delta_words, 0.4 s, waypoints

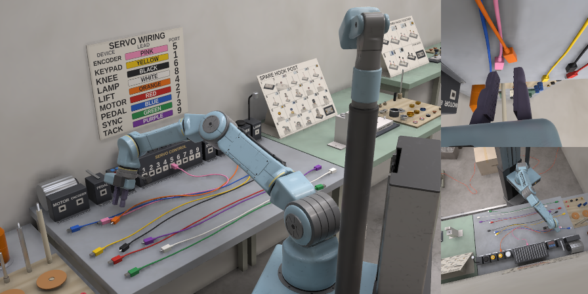R -358 844 1427, -23 91 -35, 85 0 -53, 21. Base. Camera 1705, -1 41 91, 100 3 0

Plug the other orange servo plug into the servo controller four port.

R left 5 down 20 near 8 ccw 3 B500500500
